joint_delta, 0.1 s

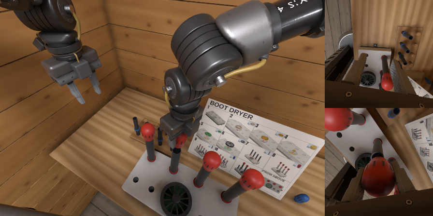R joints 123 0 -102 121 -63 22 -14, 362 -6 319, 0 -1 -100, 73 -69 1, 46. L joints 144 38 -118 126 -73 37 54, 409 268 424, 0 0 -100, 87 -49 0, 44. Torso joints 820. Base. Camera 130 12 696, 68 10 -73, 14 -99 0

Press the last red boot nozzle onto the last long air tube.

R490496495501501487502490 L500500500500500500501500 B500500500
